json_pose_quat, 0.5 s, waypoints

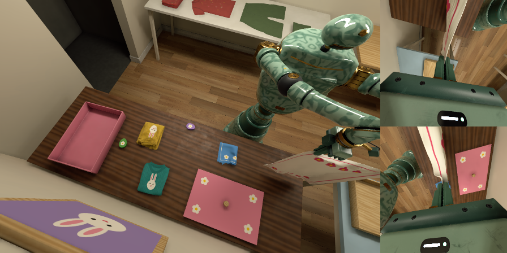R 529 43 498, 5 0 -100, 100 -2 5, 2. L 531 325 498, 4 -1 -100, -100 1 -4, 2. Base. Camera 883 -427 1124, -42 -9 -90, -31 95 5
{"right": {"position": [0.529, 0.043, 0.498], "rotation": [0.021, 0.714, 0.700, 0.018], "gripper": 0.002}, "left": {"position": [0.531, 0.325, 0.498], "rotation": [0.012, -0.705, 0.709, -0.017], "gripper": 0.002}, "base": [0.000, 0.000, 0.000]}

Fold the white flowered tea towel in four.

{"right": {"position": [0.528, 0.042, 0.500], "rotation": [0.017, 0.714, 0.700, 0.018]}, "left": {"position": [0.530, 0.326, 0.500], "rotation": [0.013, -0.705, 0.709, -0.017], "gripper": 0.000}}
